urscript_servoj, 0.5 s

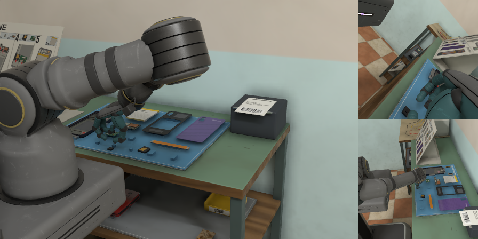R joints 81 71 78 130 -42 45 -68, 346 62 846, 0 6 -100, -1 100 6, 9, tips 15 24 91, 15 54 92, 6 36 62. Torso joints 535. Base. Camera -429 -538 1278, 82 44 -36, 46 -89 -3
servoj([1.4109, 1.2323, 1.3595, 2.2676, -0.7257, 0.7888, -1.1908])
rq_move(227)
set_thumb([0.015, 0.024, 0.091])
set_index([0.015, 0.054, 0.092])
set_middle([0.006, 0.036, 0.062])
set_torso([0.535])
set_base([0.000, 0.000, 0.0000])

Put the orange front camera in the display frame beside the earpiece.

servoj([1.3724, 1.2511, 1.2952, 2.2555, -0.7595, 0.7453, -1.1996])
rq_move(226)
set_middle([0.006, 0.036, 0.063])
